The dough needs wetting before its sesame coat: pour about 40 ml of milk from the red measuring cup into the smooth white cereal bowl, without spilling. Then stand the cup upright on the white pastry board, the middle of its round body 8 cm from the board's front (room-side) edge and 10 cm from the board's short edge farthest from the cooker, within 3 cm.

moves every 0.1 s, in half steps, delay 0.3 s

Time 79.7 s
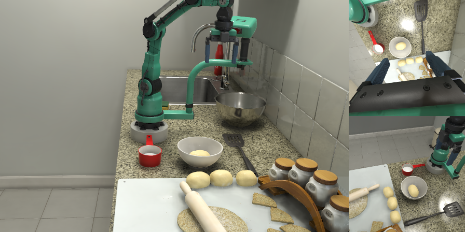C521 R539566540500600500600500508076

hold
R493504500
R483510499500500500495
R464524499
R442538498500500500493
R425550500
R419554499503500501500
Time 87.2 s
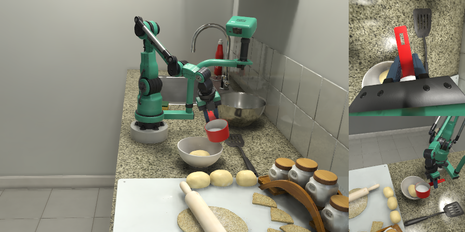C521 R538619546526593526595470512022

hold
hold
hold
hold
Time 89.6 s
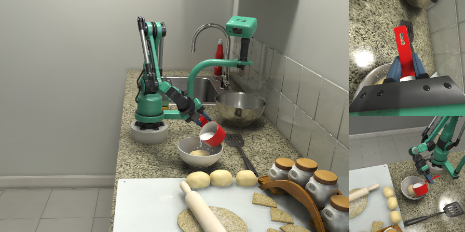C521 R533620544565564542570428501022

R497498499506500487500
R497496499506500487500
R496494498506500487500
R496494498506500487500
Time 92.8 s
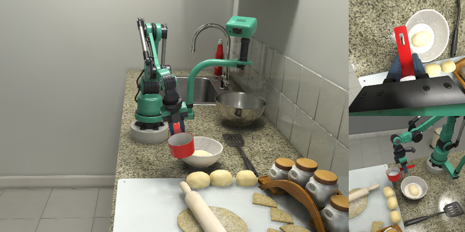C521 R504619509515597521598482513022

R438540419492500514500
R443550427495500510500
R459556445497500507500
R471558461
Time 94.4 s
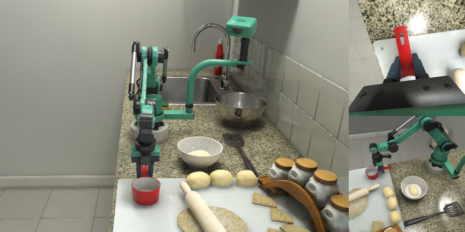C521 R484640482498599514599500514022

R500496500
R500478500
R500458500500500500534
R500432500
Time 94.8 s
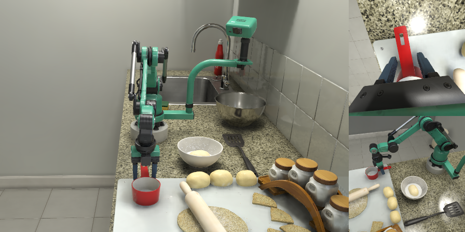C521 R484640482498599514599500514042

R500420500
R500432500
R500456500
R500478500
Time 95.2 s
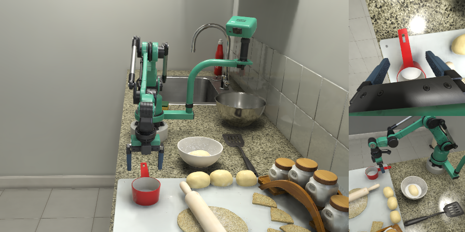C521 R484629482498599514599500514076

hold
hold
hold
hold
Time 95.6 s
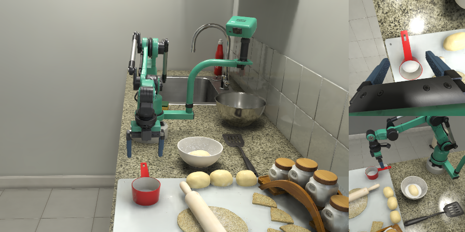C521 R484621482498599514599500514076

hold
hold
hold
hold
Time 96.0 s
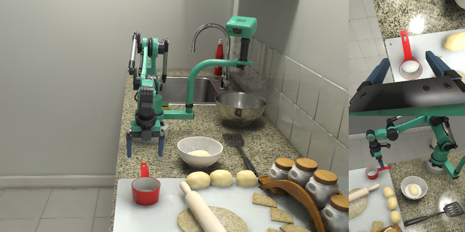C521 R484621482498599514599500514076

hold
hold
hold
hold
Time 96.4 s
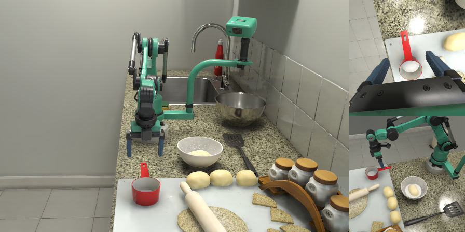C521 R484621482498599514599500514076

hold
hold
hold
hold
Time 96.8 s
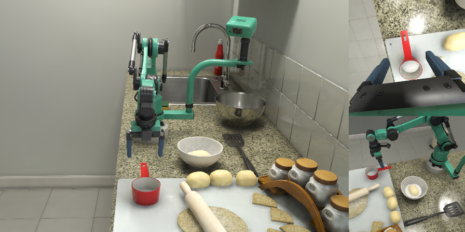C521 R484621482498599514599500514076

hold
hold
hold
hold
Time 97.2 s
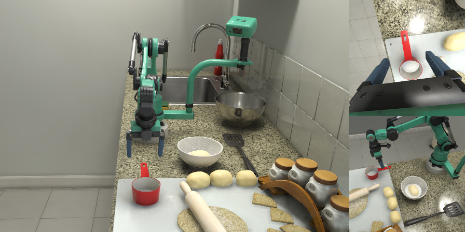C521 R484621482498599514599500514076

hold
hold
hold
hold
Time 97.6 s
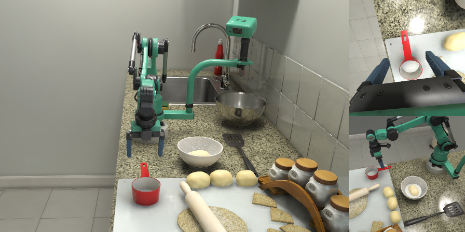C521 R484621482498599514599500514076

hold
hold
hold
hold
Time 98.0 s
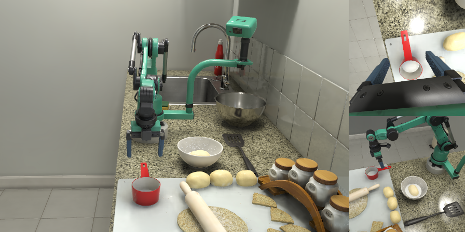C521 R484621482498599514599500514076

hold
hold
hold
hold
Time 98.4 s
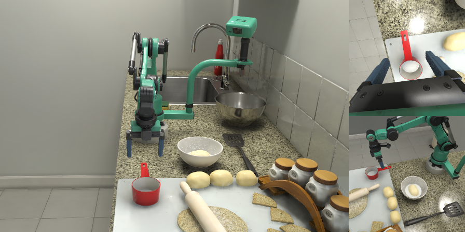C521 R484621482498599514599500514076

hold
hold
hold
hold
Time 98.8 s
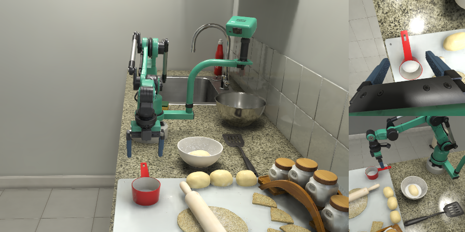C521 R484621482498599514599500514076

hold
hold
hold
hold
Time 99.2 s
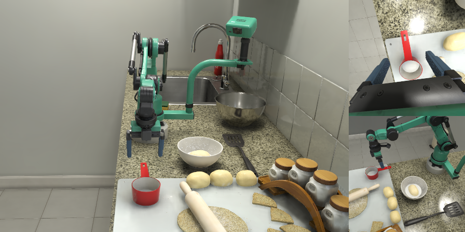C521 R484621482498599514599500514076

hold
hold
hold
hold
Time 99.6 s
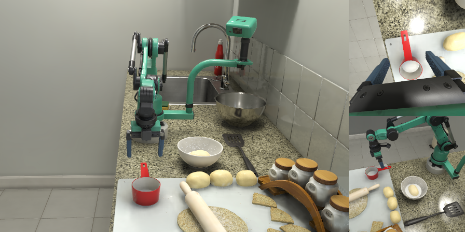C521 R484621482498599514599500514076

done
